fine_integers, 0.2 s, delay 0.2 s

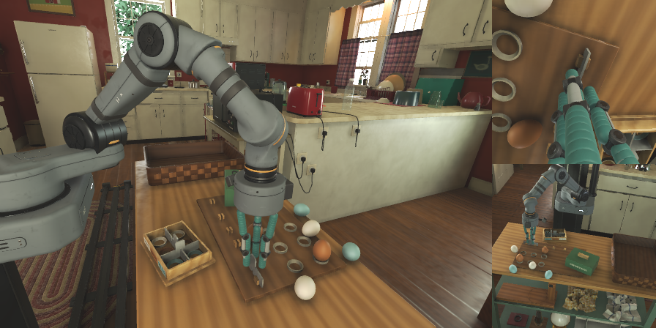R 489 -200 49, 0 1 -100, -52 -85 -1, 24. Base. Camera 277 -580 434, 40 85 -35, 91 -42 4
48939,-19967,4926,-30187,8461,-1,2400,0,0,0

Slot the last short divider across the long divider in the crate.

48932,-19972,4938,-30190,8458,-1,0,-2,-1,0
